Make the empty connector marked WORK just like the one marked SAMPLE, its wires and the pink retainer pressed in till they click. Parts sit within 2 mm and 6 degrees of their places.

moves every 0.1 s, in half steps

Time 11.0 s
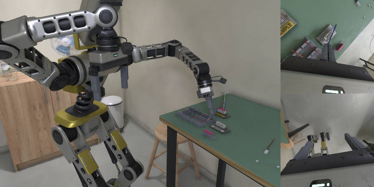C520 R478556407500600500442500418110e408514402 L584615487521588458459468414001e549552577

L515494487493522471500
L515494487493522471500
L515494487493522471500
L517494488491522471500
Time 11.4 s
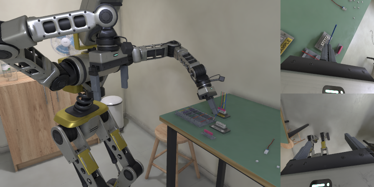C520 R478556407500600500442500418110e408514402 L588614484532580449439476425001e549553579

L517494488491522471500
L515492487493520471500
L515494485493520471500
L517498484491522471500
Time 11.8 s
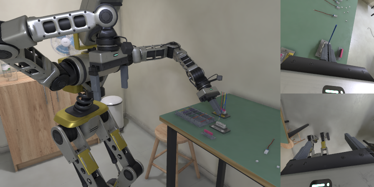C520 R478556407500600500442500418110e408514402 L591612481540569439423488437001e548555581

L517506484491520473500
L515512485494516476500
L509510489497510486500
L503506494497504494500
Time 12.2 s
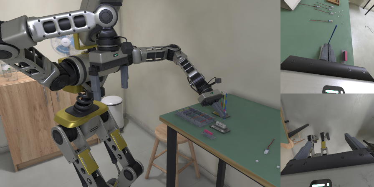C520 R478556407500600500442500418110e407514402 L594614478542559431415499447001e548558581

hold
L502502498500500498500
hold
hold
